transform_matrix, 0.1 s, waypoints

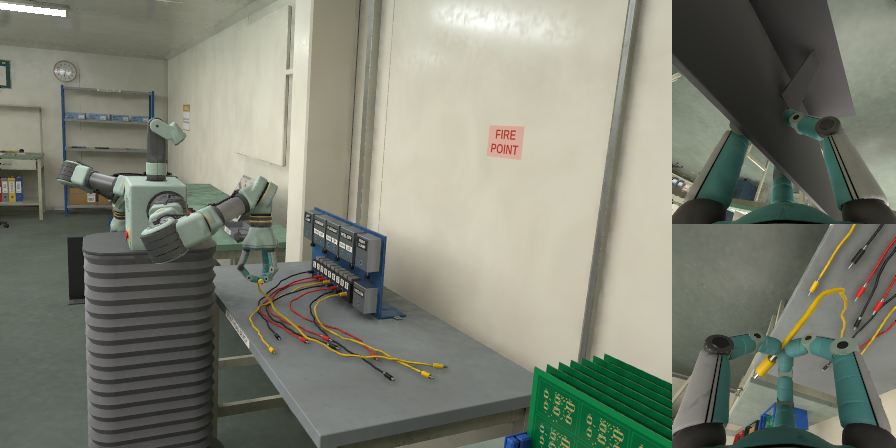R 230 -537 222, -1 -12 -99, 100 -4 0, 2, tips 0 -12 132, 6 6 132, -4 5 133. L -65 679 50, -2 25 -97, 3 -97 -25, 0, tips 0 7 146, 5 -6 146, -4 -6 145. Base. Camera -174 -1920 650, 40 90 -18, 92 -40 6
right matrix: 0.039 0.999 -0.007 0.230 0.992 -0.039 -0.122 -0.537 -0.122 -0.002 -0.993 0.222; gripper: 0.002; thumb: 0.000 -0.012 0.132; index: 0.006 0.006 0.132; middle: -0.004 0.005 0.133
left matrix: 0.999 0.033 -0.016 -0.065 0.036 -0.967 0.252 0.679 -0.007 -0.252 -0.968 0.050; gripper: 0.000; thumb: 0.000 0.007 0.146; index: 0.005 -0.006 0.146; middle: -0.004 -0.006 0.145
base: 0.000 0.000 0.000

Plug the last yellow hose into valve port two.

right matrix: 0.046 0.999 -0.008 0.230 0.992 -0.047 -0.121 -0.539 -0.121 -0.002 -0.993 0.222; gripper: 0.000; thumb: 0.000 -0.005 0.127; index: -0.002 -0.001 0.125; middle: 0.005 -0.003 0.124
left matrix: 0.999 0.038 -0.014 -0.065 0.040 -0.966 0.256 0.677 -0.004 -0.256 -0.967 0.054; gripper: 0.058; thumb: 0.000 -0.031 0.114; index: -0.035 0.020 0.097; middle: 0.034 0.020 0.099
base: -0.001 0.023 -0.002
